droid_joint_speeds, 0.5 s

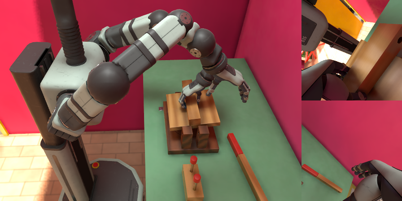R joints 146 21 66 80 76 -20 -32, 545 -139 382, 0 0 -100, 100 0 0, 81, tips 13 -10 103, 18 89 104, 3 89 105, -11 90 102. L joints 123 -9 3 65 -69 -76 -105, 477 57 148, 15 -10 -98, 99 8 15, 39, tips 14 -15 105, 18 -67 105, 4 -67 105, -11 -67 102. Torso joints 730. Base. Camera 365 -706 892, -5 72 -70, 100 7 -1

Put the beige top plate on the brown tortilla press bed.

[0.00, 0.00, 0.00, 0.00, 0.00, 0.00, 0.00, 0.00, 0.000, 0.000, 0.000, 0.000, 0.000, 0.000, 0.000, 0.000, 0.000, 0.000, 0.000, 0.000, -0.08, -0.11, -0.18, 0.00, 0.00, 0.20, -0.10, 0.70, 0.000, 0.000, 0.000, 0.000, 0.000, 0.000, 0.000, 0.000, 0.000, 0.000, 0.000, 0.000, 0.000, 0.000, 0.000, 0.000]
